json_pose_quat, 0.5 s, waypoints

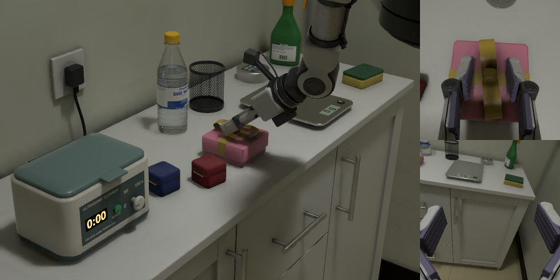R 592 -341 208, 69 72 -7, 71 -67 20, 96. L 695 312 67, 51 57 -65, 74 -67 0, 37. Camera -539 565 646, 89 -15 -44, -15 -99 2
{"right": {"position": [0.592, -0.341, 0.208], "rotation": [0.202, -0.643, -0.351, -0.650], "gripper": 0.096}, "left": {"position": [0.695, 0.312, 0.067], "rotation": [0.171, -0.830, -0.368, -0.383], "gripper": 0.037}}

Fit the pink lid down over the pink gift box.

{"right": {"position": [0.591, -0.341, 0.208], "rotation": [0.201, -0.642, -0.351, -0.651]}, "left": {"position": [0.691, 0.308, 0.098], "gripper": 0.050}}
